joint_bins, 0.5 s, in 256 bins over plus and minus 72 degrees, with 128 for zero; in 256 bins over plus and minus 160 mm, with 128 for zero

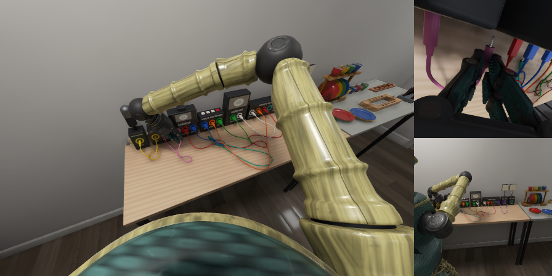R joints 112 -4 69 98 -82 -94 69, 615 195 911, 24 -44 -86, 39 -77 50, 11. Torso joints 565. Base. Head 5 46. Camera 131 6 1415, 70 6 -72, 8 -100 0

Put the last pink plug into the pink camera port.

128 127 127 125 128 128 126 0 128 128 128 128 128 128
